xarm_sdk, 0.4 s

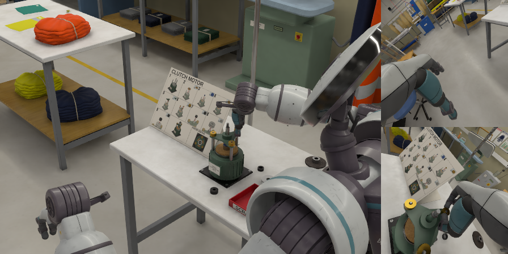R 789 -449 931, 0 -1 -100, 67 -74 1, 7, tips 26 38 133, 26 76 136, 9 55 79. L 635 436 1001, 0 0 -100, -100 0 0, 119, tips 21 13 152, 30 -130 154, 6 -130 154. Base. Camera -319 856 1924, 63 -60 -49, -69 -73 0
right.set_servo_cartesian([788.8, -448.7, 930.6, 179.6, 0.3, 41.9])
right.set_gripper_position(52)
right.move_thumb(26.1, 38.0, 133.0)
right.move_index(26.3, 76.0, 135.8)
right.move_middle(8.8, 55.3, 79.1)
left.set_servo_cartesian([635.3, 436.2, 1000.7, 179.9, 0.0, -90.0])
left.set_gripper_position(850)
left.move_thumb(21.4, 13.5, 151.9)
left.move_index(29.9, -129.6, 153.6)
left.move_middle(5.8, -130.1, 154.5)
base.move(0.0, 0.0, 0.0)

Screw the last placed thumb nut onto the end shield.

right.set_servo_cartesian([787.7, -446.8, 931.6, 180.2, 0.5, 41.9])
right.set_gripper_position(0)
right.move_thumb(26.2, 44.0, 131.0)
right.move_index(28.3, 68.0, 132.8)
right.move_middle(8.8, 55.3, 79.0)
left.set_servo_cartesian([634.8, 436.0, 1001.0, 180.0, 0.0, -90.0])
base.move(-0.1, 0.0, 0.0)
